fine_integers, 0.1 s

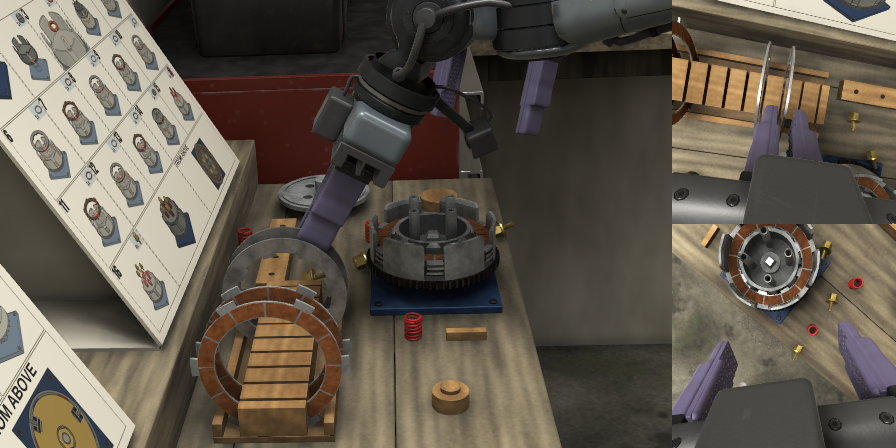R 384 -128 152, 22 26 -94, 77 -64 0, 94. L 541 56 112, 50 0 -87, 0 -100 0, 13. Base. Camera 472 873 468, 6 -92 -40, -100 -5 -5
38401,-12793,15151,-26811,-12478,-4732,9375,54131,5561,11243,-30327,-16,-8056,1320,0,0,0

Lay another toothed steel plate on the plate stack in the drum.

38408,-12768,15161,-26809,-12480,-4732,9375,54443,5571,10776,-30342,-25,-8195,1320,0,1,0
